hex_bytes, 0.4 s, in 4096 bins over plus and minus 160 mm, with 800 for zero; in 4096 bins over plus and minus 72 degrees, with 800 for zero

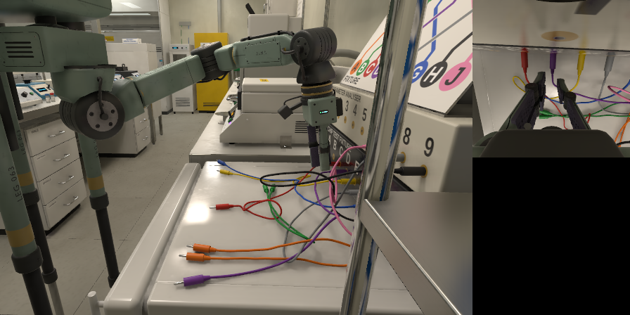R 196 223 609, 18 98 0, 0 0 -100, 21. Base. Camera 309, 0 33 94, 100 0 0

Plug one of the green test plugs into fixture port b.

5DE7776B28A58324AAD3C800800800
